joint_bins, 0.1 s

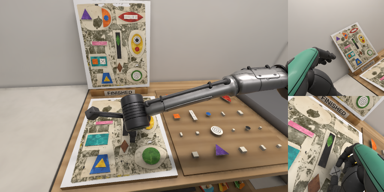R joints 115 29 -112 118 58 -79 106, 477 -36 34, -1 1 -100, 98 -19 -1, 10, tips 17 29 107, 17 64 108, 6 44 69, -10 41 61, -22 40 56. L joints 121 129 -80 130 137 -51 -24, 355 362 304, 49 -45 -75, -72 26 -64, 96, tips 15 12 123, 21 -106 124, 4 -106 125, -13 -107 122, -28 -104 102. Torso joints 208. Base. Head -9 26. Camera 165 -15 423, 80 -14 -58, -15 -99 3

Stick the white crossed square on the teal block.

125 115 131 118 129 129 126 19 128 128 128 128 128 128 128 128 128 128 128 128 128 128 128 128 128 128 128 128 128 128 255 128 128 128 128 128 128 128 128 128 128 128 128 128 128 128 129 128 128 128 128 128
